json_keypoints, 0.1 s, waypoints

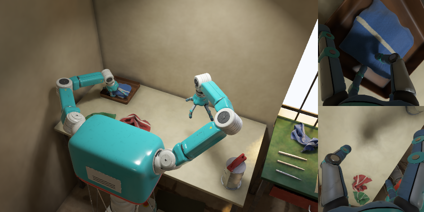R 424 -276 294, 0 -1 -100, -90 43 0, 109, tips 0 -61 124, 96 0 108, 0 61 123, -96 0 109. L 592 382 36, 33 1 -94, 94 2 33, 28, tips 0 20 123, 95 0 110, 0 -21 124, -92 0 112. Base. Camera -684 -557 1460, 64 30 -71, 43 -90 0
{"right": {"points": [424.5, -275.2, 413.7, 482.4, -304.3, 293.8, 365.8, -248.4, 293.7], "thumb": [0.0, -61.3, 123.6], "index": [95.9, 0.0, 108.3], "middle": [0.0, 61.4, 123.4], "ring": [-95.9, 0.0, 108.5]}, "left": {"points": [553.1, 381.2, 149.1, 615.2, 382.5, 43.6, 569.7, 381.4, 27.8], "thumb": [0.0, 20.2, 123.3], "index": [94.9, 0.0, 109.7], "middle": [0.0, -21.4, 123.8], "ring": [-92.4, 0.0, 111.9]}, "base": [0.0, 0.0, 0.000]}

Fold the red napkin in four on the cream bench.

{"right": {"points": [425.3, -276.0, 413.6, 483.0, -304.2, 293.2, 365.3, -249.1, 294.1], "thumb": [0.0, -61.5, 123.5], "index": [96.1, 0.0, 109.0], "middle": [0.0, 62.0, 123.4], "ring": [-95.1, 0.0, 109.1]}, "left": {"points": [545.5, 376.9, 174.7, 607.4, 378.1, 69.1, 562.5, 377.0, 53.5], "thumb": [0.0, 20.5, 123.2], "index": [96.8, 0.0, 108.2], "middle": [0.0, -20.4, 123.4], "ring": [-95.0, 0.0, 109.4]}, "base": [0.9, 0.0, 0.000]}
